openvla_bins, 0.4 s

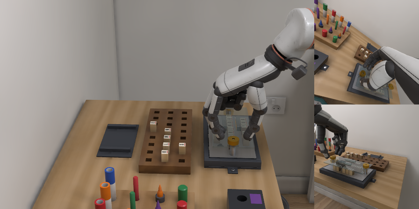R 184 64 1111, 0 89 46, -98 -10 19, 42, tips 21 35 177, 33 98 178, 9 98 178, -14 57 94, -30 55 85. Base. Camera 642, -2 -90 -44

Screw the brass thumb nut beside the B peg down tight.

128 134 131 128 128 128 78 128 128 128 128 128 128 128 128 128 128 128 128 128 128 128 128 128 128
